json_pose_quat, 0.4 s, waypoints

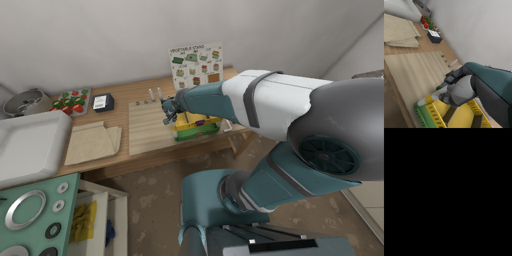R 404 241 244, 0 0 -100, 84 54 0, 14, tips 15 31 124, 24 59 125, 6 61 125. Base. Head -4 58. Camera 9 169 766, 53 -3 -84, -6 -100 0
{"arm": {"position": [0.404, 0.241, 0.244], "rotation": [0.001, -0.478, -0.878, 0.001], "gripper": 0.014, "thumb": [0.015, 0.031, 0.124], "index": [0.024, 0.059, 0.125], "middle": [0.006, 0.061, 0.125]}, "base": [0.000, 0.000, 0.000], "head": [-0.064, 1.006]}

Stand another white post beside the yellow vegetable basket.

{"arm": {"position": [0.404, 0.241, 0.245], "rotation": [0.001, -0.483, -0.876, 0.001], "gripper": 0.026, "thumb": [0.015, 0.023, 0.124], "index": [0.025, 0.069, 0.126], "middle": [0.006, 0.069, 0.125]}}
